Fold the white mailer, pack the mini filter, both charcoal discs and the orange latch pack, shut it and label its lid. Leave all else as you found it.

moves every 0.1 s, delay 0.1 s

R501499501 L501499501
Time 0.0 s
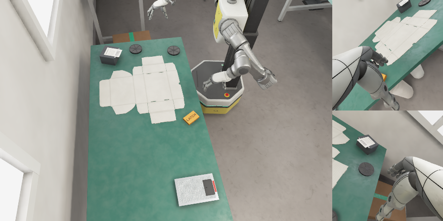C556 R489763624500600500400500502104t509490633i525612635m507613635r489613631e521718710 L577778478500600500600500497104t509510633i525388635m506387635r489387631e663785499

R501497501 L501497501
R501493501e500494499 L501493501e499494500
R501487501e499488499 L501487501e500488500
R501481501e499482499 L501481501e500482500
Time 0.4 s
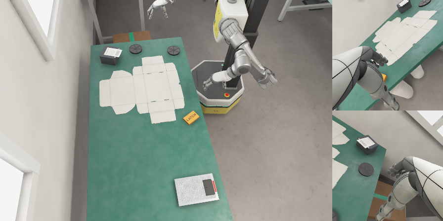C556 R489760624500600500400500502104t509490633i525612635m507613635r489613631e521715710 L577775478500600500600500497104t509510633i525388635m506387635r489387631e663782499

R501477501e500479499 L501477501e499478499
R501473501e501477498 L501472501e498475498
R501475501e500478499 L501474501e499477498
R501476501e500479499 L501476501e499478499
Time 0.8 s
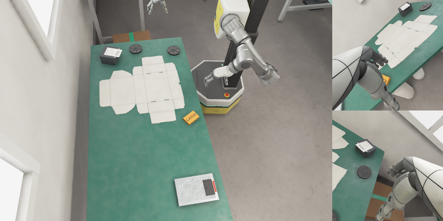C556 R489749624500600500400500502104t509490633i525612635m507613635r489613631e521706710 L577764478500600500600500497104t509510633i525388635m506387635r489387631e663772498

R501479501e500480499 L501479501e500480500
R502480501e500481499 L501479501e500481500
R502481501e499481499 L501480501e500481500
R501479501e499480499 L501479501e500480500
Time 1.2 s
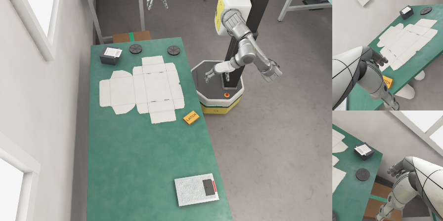C556 R489742624500600500400500502104t509490633i525612635m507613635r489613631e521699710 L577757478500600500600500497104t509510633i525388635m506387635r489387631e663765498

R501478501e499480499 L501479501e500480500
R501479501e500480499 L501479501e499480500
R501480501e500480499 L501479501e499480500
R501478501e500480499 L501478501e499479500
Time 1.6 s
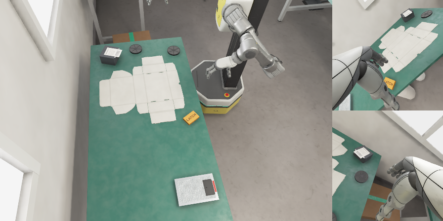C556 R489733624500600500400500502104t509490633i525612635m507613635r489613631e521690710 L577748478500600500600500497104t509510633i525388635m506387635r489387631e663756499

R501478501e499480499 L501478501e500479500
R501478501e500479499 L502477501e500479500
R502479502e500480499 L502478501e500480500
R502481502e499482499 L501481501e500481500
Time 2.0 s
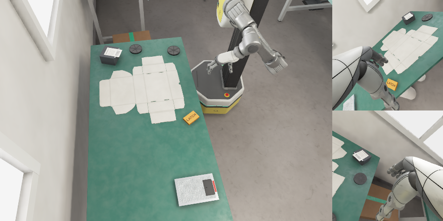C556 R489723624500600500400500502104t509490633i525612635m507613635r489613631e521679710 L577738478500600500600500497104t509510633i525388635m506387635r489387631e663745499

R501485501e498484499 L501486501e501484502
R501492501e498491498 L501491501
R501497501e499497499
hold
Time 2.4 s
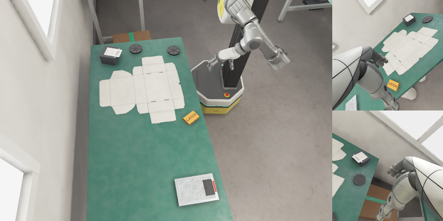C556 R489719624500600500400500502104t509490633i525612635m507613635r489613631e521674710 L577734478500600500600500497104t509510633i525388635m506387635r489387631e663740499

hold
hold
B500501500
B499507502
L501499501 B497515504
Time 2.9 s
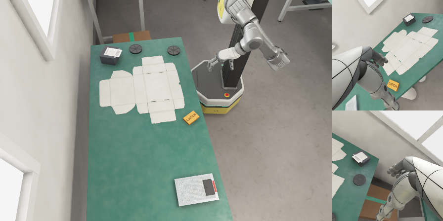C556 R489719624500600500400500502104t509490633i525612635m507613635r489613631e521674710 L577734478500600500600500497104t509510633i525388635m506387635r489387631e663740499

B496523506
B495530508
B493537509
B492544511
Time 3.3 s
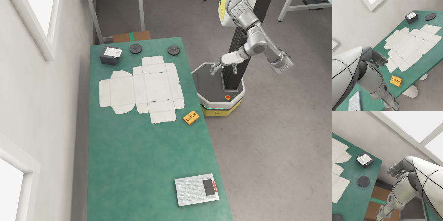C556 R491719610500600500400500500104t509490633i525612635m507613635r489613631e521674694 L582734466500600500600500500104t509510633i525388635m506387635r489387631e669740486

B491549513
B490553514
B489557514
B489560515
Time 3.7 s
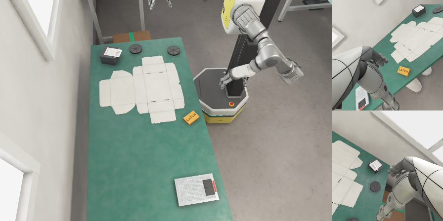C556 R496719582500600500400500496104t509490633i525612635m507613635r489613631e523674666 L593734442500600500600500503104t509510633i525388635m506387635r489387631e679740465

B488561516
B488561516
B489560515
B489559515
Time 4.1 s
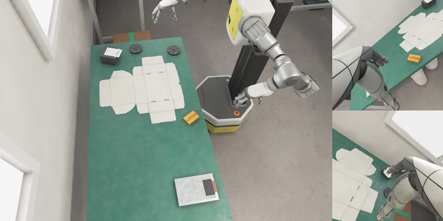C556 R504719549500600500400500492104t509490633i525612635m507613635r489613631e526674635 L607734414500600500600500508104t509510633i525388635m506387635r489387631e692740441

B490556515
B490552514
B491546512
B492541510
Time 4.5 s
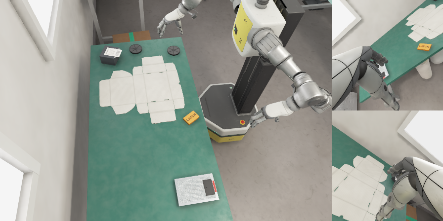C556 R511719523500600500401500488104t509490633i525612635m507613635r489613631e529674614 L619734392500600500599500512104t509510633i525388635m506387635r489387631e701740425

B494535509
B495527507
B497519505
B498512503
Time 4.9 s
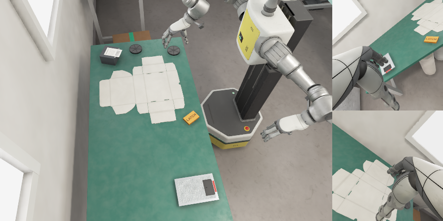C556 R517719503500600501401500485104t509490633i525612635m507613635r489613631e533674593 L629734375500600500599500515104t509510633i525388635m506387635r489387631e710740410

hold
hold
hold
hold
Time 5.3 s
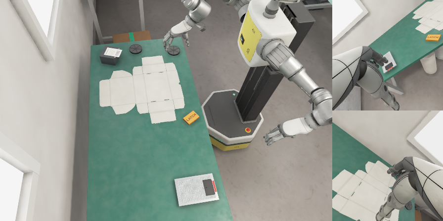C556 R517719501500600500401500485104t509490633i525612635m507613635r489613631e533674592 L630734374500600500599500515104t509510633i525388635m506387635r489387631e711740409

hold
hold
hold
hold
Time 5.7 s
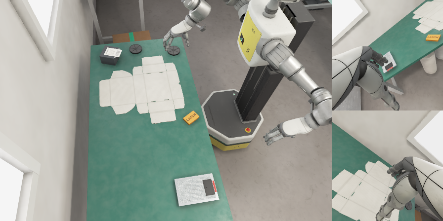C556 R518719500500600500401500485104t509490633i525612635m507613635r489613631e533674592 L630734373500600500599500515104t509510633i525388635m506387635r489387631e711740409

R501499502
Li499500500m500503500
Li497500500m499521497r499514501
Li494500500m499551481r499542493
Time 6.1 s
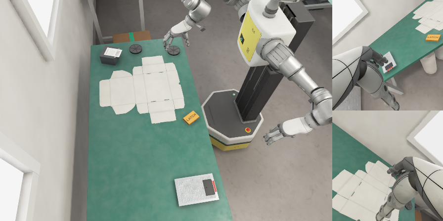C556 R518719501500600500401500485104t509490633i525612635m507613635r489613631e533674592 L630734373500600500599500515104t509510633i524387635m506389635r489387631e711740409

Li493500500m500559454r500565465
Lm501541451r501552445
Lm501515466r502526453
hold
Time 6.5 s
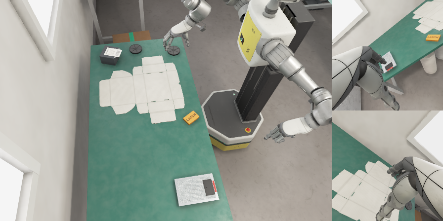C556 R518719501500600500401500485104t509490633i525612635m507613635r489613631e533674592 L630734373500600500599500515074t509510633i517389635m506452588r488456588e711740409

Lm500500496r501501493
Lr500500495
Ri499500500m500497500
Ri497500500m499479497r499486501
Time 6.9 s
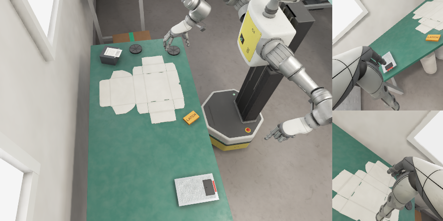C556 R518719501500600500401500485104t509490633i525612635m507613635r489613631e533674592 L630734373500600500599500515073t509510633i517389635m506453581r489457573e711740409

Ri494500500m499449481r499458493
Ri493500499m500441454r500435464
Rm501459451r501448445
Rm501485466r502474453
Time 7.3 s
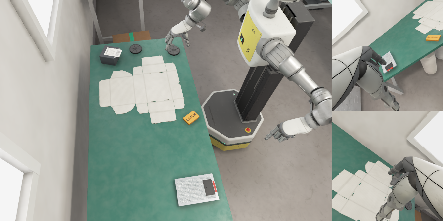C556 R518719501500600500401500485081t509490633i519612635m505562615r487568622e533674592 L630734373500600500599500515073t509510633i517389635m506453581r489457572e711740409

hold
Rm500500496r501499493
Rr500501495
Rr500501496
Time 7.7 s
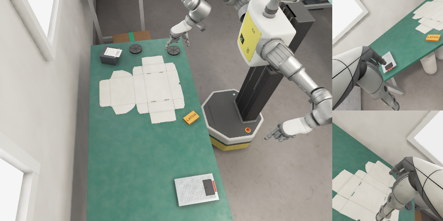C556 R518719501500600500401500485074t509490633i517612634m506547581r490543575e533674592 L630734373500600500599500515073t509510633i517389635m506453581r489457572e711740409

R501500501
R503502499498500498500
R507506496495500494500e498506501
R510510492491501489500e497509502
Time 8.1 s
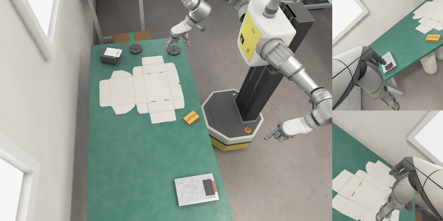C556 R518719500501600499401501485074t509490633i517612634m506547581r489544571e533675592 L630734373500600500599500515073t509510633i517389635m506453581r489457572e711740409

R514512487488501484500e495514504
R519513483484503480500e493520505
R522512479480505475500e493524508
R523507476476508470500e493528510
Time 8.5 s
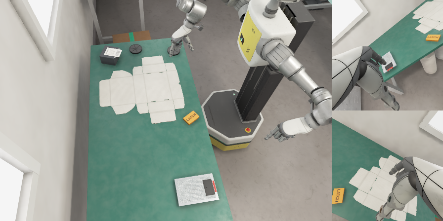C556 R526725492527594478404524485074t509490633i517612634m506547581r489544571e530683594 L630734373500600500599500515073t509510633i517389635m506453581r489457572e711740409

R521499474473511465500e493532512
R517489473471515460500e493537513
R506480474469520455500e494541514
R489471477468525450500e496544516
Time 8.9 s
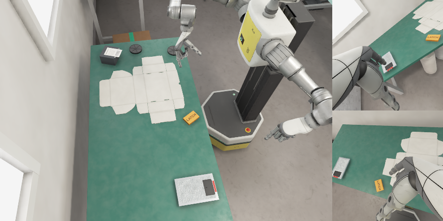C556 R535722478560552440426566484074t509490633i517612634m506547581r489544571e528697600 L630734373500600500599500515073t509510633i517389635m506453581r489457572e711740409

R467466484468530445500e498548518
R441468495468534441500e501549520
R416478510469538438500e504552520
R392498528470543435500e507555520
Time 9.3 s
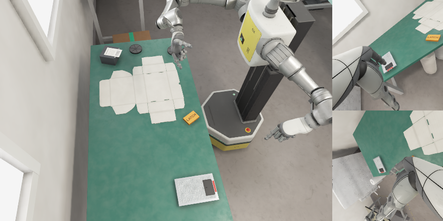C556 R516705471532473409486593467074t509490633i517612634m506547581r489544571e528716608 L630734373500600500599500515073t509510633i517389635m506453581r489457572e711740409

R377523549471546433500e511555521
R372557572472548432500e515558521
R380587590473549432500
R404596592473546434500 L501499501
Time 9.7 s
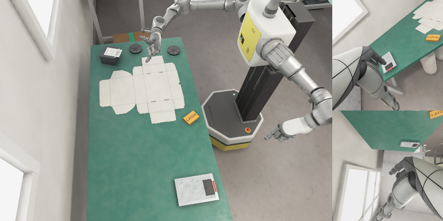C556 R459719496433457439531558425074t509490633i517612634m506547581r489543571e534739617 L630734373500600500599500515073t509510633i517389635m506453581r489457572e711740409

R437573569469539438500e513537498
R465549540465532441500e507529483
R487543518465526442500e504523477
R503545506468522444500e503520476
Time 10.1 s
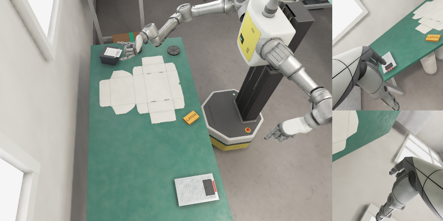C556 R432752523404526490509494401074t509490633i517612634m506547581r489543571e537751614 L630734373500600500599500515073t509510633i517389635m506453581r489457572e711740409

R516548498472518445500e504518477
R521546500478514450500e503513482
R516544519489509459500e502507492
R507541542499504469500e500499503
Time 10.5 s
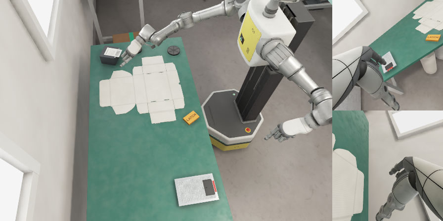C556 R440775524446584489467467411074t509490633i517612634m506547581r489543571e539757608 L630734373500600500599500515073t509510633i517389635m506453581r489457572e711740409

R504536553503500476500e499495509
R506528550503497480500e498493509
R510521540501495483500e498493507
R511514531500495487500e498493506
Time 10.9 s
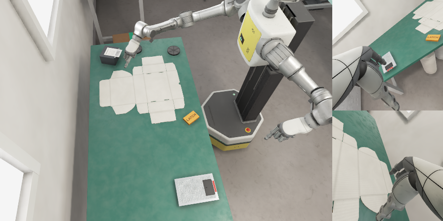C556 R443791545479597491460483410074t509490633i517612634m506547581r489543571e539755613 L630734373500600500599500515073t509510633i517389635m506453581r489457572e711740409

R511509525499495490500e499494506
R509505518498496492500e498495503
R507503512498497494500
R504501507499498497500
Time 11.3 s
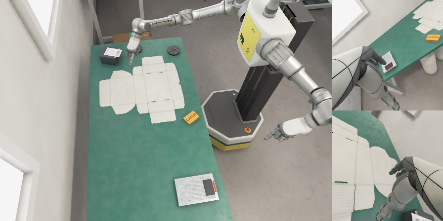C556 R448795554493599488464486408074t509490633i517612634m506547581r489543571e539754615 L630734373500600500599500515073t509510633i517389635m506453581r489457572e711740409

hold
hold
hold
R501499501
hold
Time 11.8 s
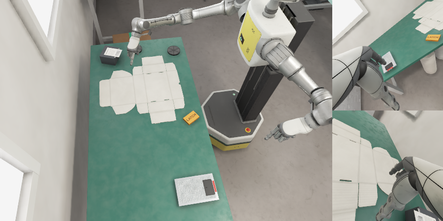C556 R449795555495599487465486407074t509490633i517612634m506547581r489543571e539754615 L630734373500600500599500515073t509510633i517389635m506453581r489457572e711740409

R502498502
hold
hold
hold
Rt501505501i500492502 L487504508500502500500t500495501i499503501
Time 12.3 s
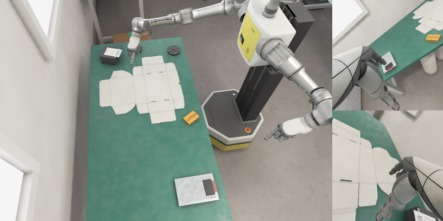C556 R449795555495599487465486407074t509490633i517612634m506547581r489543571e539754616 L630734373500600500599500515073t509510633i517389635m506453581r489457572e711740409

R501499501499500500500t501508501i499488502 L473509516500505501500t501492501i499506501
Rt502510500i500486501 L463513522500507501500t502489500i500509500
Rt502510500i500488499 L458514524500508501500t502490500i500508500
Rt502510499i500490495 L455515525501508502500t502490500i500505499
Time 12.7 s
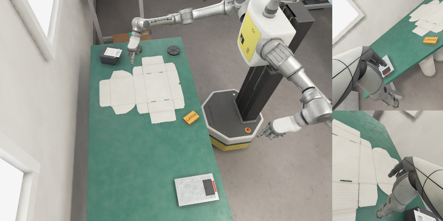C556 R449795555495599487465486408057t510499634i516598636m506547581r489543571e539754616 L617739380500600500600500507058t510500634i516399637m506453580r489457572e705741405

Rt502510496i500491492 L455516526501508502500t502491496i500506499
Rt503510493i500491490 L455516526500509502500t502490493i500508496
Rt503510490i500494494 L455515526500509503500t503490490i500510493
Rt502510492i500495496 L454516526501508503500t503490492i500510490
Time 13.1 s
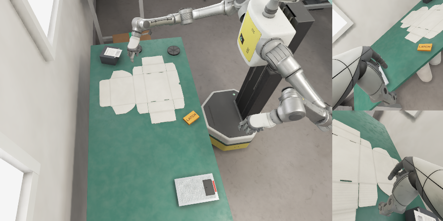C556 R449795555495599487465486408037t513513629i517585626m506547581r489543571e539754616 L597746390499600501600501494041t513487629i516408634m506453580r489457572e696740398

Rt501504496i500496499 L454516526501508502500t501496495i500509491
Rt500501498i500497499 L454516526500509502500i500504495
Rt500500499 L454516526500509503500t500501499i500503498
L455515526501508503500t500499500
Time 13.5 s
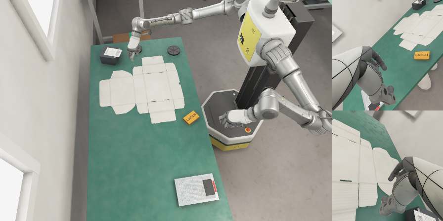C556 R449795555495599487465486408029t514519622i517581624m506547581r489543571e539754616 L577754401498600502598503482030t514482622i516418624m506453580r489457572e682736390

Rt500500502i500499500 L455515526501508503500t500498500
Rt500502501i501496499m500500499r500500499 L454516525500508503500t499500502i500502500
Rt500501500i500500499m500499500r499500500 L454516525500508503500t500495501i501507499m500500498r500499498
Ri500499499r499500500 L454515525501508503500t500498499i500500501m501500500r500499500
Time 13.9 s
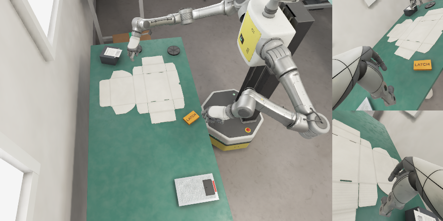C556 R449795555495599487465486408028t514519623i517579624m506547580r489544571e539754616 L559760410496600503596505471028t515481623i517420623m506453580r489457572e669731385

Rt500501499i499502500r500500501 L454515525501508503500t500496498i500503499m500500499r500500499e448505495
Ri500501501 L454515525501508503500t500501499i499496500m500500501r500500501e446520500
Rm500501500 L454515526501509503500e444530505
L454516527500509502500e443534510
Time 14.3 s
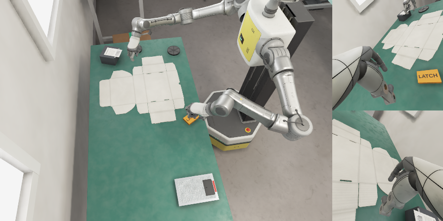C556 R449795555495599487465486408026t515520622i517580623m506546581r489543572e539754616 L539768421495600505591507460024t515478622i517423623m507453580r489456571e648731382

L454516527500509502500
L454515526500508503500
L454515526500508503500
L453515527500508502500
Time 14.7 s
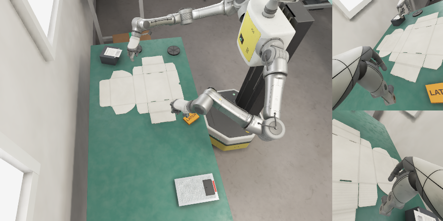C556 R449795555495599487465486408027t515521622i517580624m506547580r489544572e539754616 L516776432494600506584509447027t515479622i517420623m507453580r489456571e619746390

L454515527501508502500
L454516526501509503500
L454516526500509503500
L454516526500508502500
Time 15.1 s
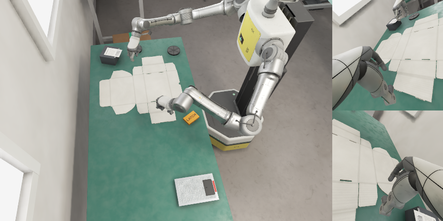C556 R449795555495599487465486408027t515521622i517580624m506547580r489544572e539754616 L496783443493599509576511436027t515479622i517420623m507453580r489456571e598752401

L454515526500508502500
L454515526500508503500
L455515525500508503500
L462513522500507502500
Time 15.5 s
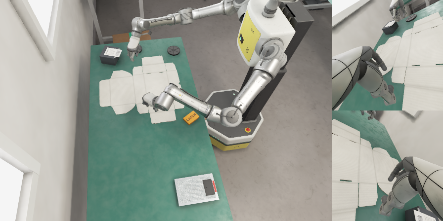C556 R449795555495599487465486408027t515521622i517580624m506547580r489544572e539754616 L475791454492599510568513427027t515479622i517420623m507453580r489456571e578752417

L470510518500505502500
L484505511
L496500504500501501500
hold
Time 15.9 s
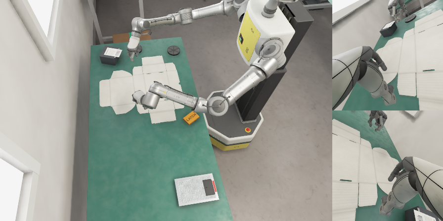C556 R449795555495599486465486408027t515521622i517580624m506547580r489544572e540754617 L464795460492599511563514423027t515479622i517420623m507453580r489456571e570750426

hold
hold
hold
hold
R502499499
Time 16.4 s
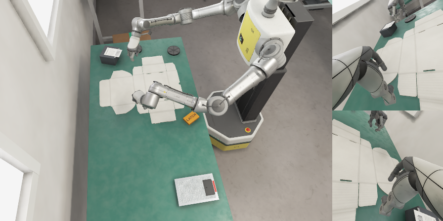C556 R449795555495599486465486408027t515521622i517580624m506547580r489543572e540754616 L464795460491599511562514423027t515479622i517420623m507453580r489456571e570750426

hold
hold
hold
R500513501 L500512502
R499527501 L499526503
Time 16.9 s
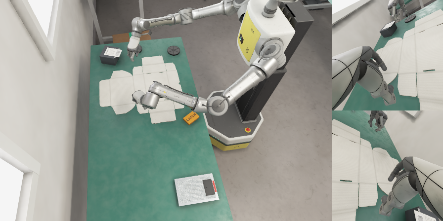C556 R449795555495599486465486408027t515521622i517580624m506547580r489544572e540755616 L464795460491599511562514423027t515479622i517420623m507453580r489456571e569751427

R500533500 L500533502
R500531500 L501532501
R502527500 L502528500
R502523501 L502523500
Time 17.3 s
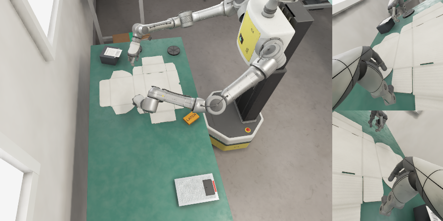C556 R448810555496599486465486408027t515521622i517580624m506547580r489544572e540758611 L464809460492599511562514423027t515479622i517420623m507453580r489456571e569756432

R502520501 L502518500
R502516501 L502515501
R502511500 L501511501
R502508500 L501508500
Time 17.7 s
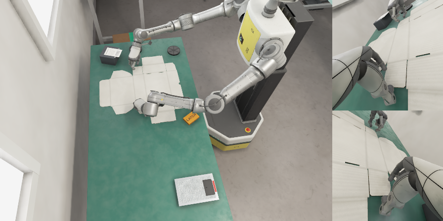C556 R448818555495599486465486408027t515521622i517580624m506547580r489544572e541760608 L464818460492599511562514423027t515479622i517420623m507453580r489456571e568758435

L502504500
R502503500
Rt500499502 L501502501
hold
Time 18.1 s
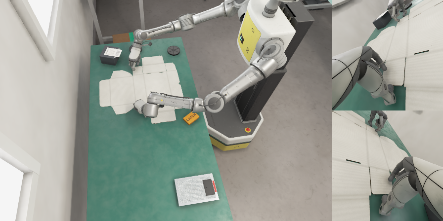C556 R448819555495599487465486408026t515522621i517580624m506547580r489544572e540759607 L464819460491599511562514423026t515478621i517420623m507453580r489456571e567758436

R502503499
R502502496 L501500504
R503501494t500499502 L500499507t500501502
R503501494 L500499507t500501502
